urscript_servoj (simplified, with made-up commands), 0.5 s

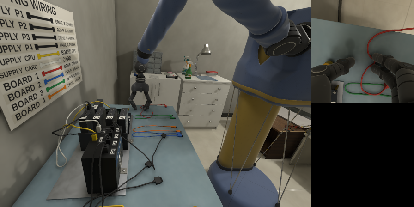R joints 137 62 87 103 47 12 3, -54 -921 823, 0 0 -100, -13 99 0, 38, tips 0 -28 176, 15 32 178, -15 32 178. Torso joints 684. Base. Camera 787 -902 1231, -91 9 -41, 7 100 7
servoj([2.3983, 1.0739, 1.5176, 1.7966, 0.8134, 0.2009, 0.0513])
rq_move(191)
set_thumb([0.000, -0.028, 0.176])
set_index([0.015, 0.032, 0.178])
set_middle([-0.015, 0.032, 0.178])
set_torso([0.684])
set_base([0.000, 0.000, 0.0000])

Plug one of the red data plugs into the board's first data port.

servoj([2.3986, 1.0595, 1.5030, 1.8062, 0.8272, 0.2071, 0.0520])
rq_move(200)
set_index([0.015, 0.027, 0.178])
set_middle([-0.015, 0.027, 0.178])
set_base([0.000, 0.000, -0.0001])
